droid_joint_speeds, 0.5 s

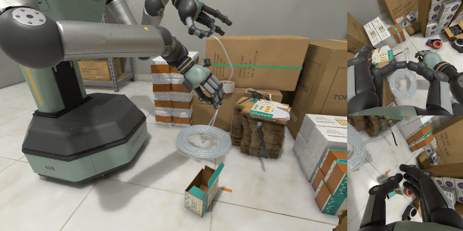R joints 44 30 -70 99 -29 -68 129, 628 -72 370, 69 1 -72, 63 -50 59, 0, tips 0 -14 145, 23 -3 145, 0 4 148, -23 0 146. L joints 23 4 -39 122 39 -92 54, 585 11 576, 69 -27 -67, -55 -79 -25, 0, tips 0 13 130, 23 -78 145, 0 -2 132, -23 -78 145. Torso joints 291. Camera 627 -646 603, -24 86 -46, 97 25 -3

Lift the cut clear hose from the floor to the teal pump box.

[0.24, 0.57, -0.47, 0.42, 0.56, 0.59, -0.75, 1.00, 0.000, 0.002, -0.001, 0.000, 0.000, 0.000, 0.000, 0.000, 0.000, 0.000, -0.002, -0.002, 0.28, -0.10, -0.03, -0.46, -0.66, -0.14, -0.91, 1.00, 0.000, 0.000, 0.000, 0.000, 0.000, 0.000, 0.000, 0.000, 0.000, 0.000, 0.000, 0.000, 0.000]
